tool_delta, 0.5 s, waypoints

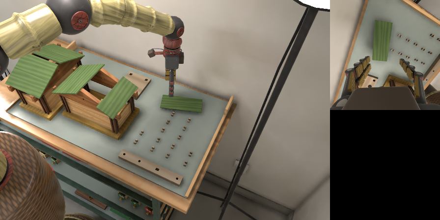R 28 876 856, -1 100 -7, 1 -7 -100, 94. Base. Camera 1025, 0 77 63, 100 0 0

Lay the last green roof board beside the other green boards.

R556490588508501519499 B501500500
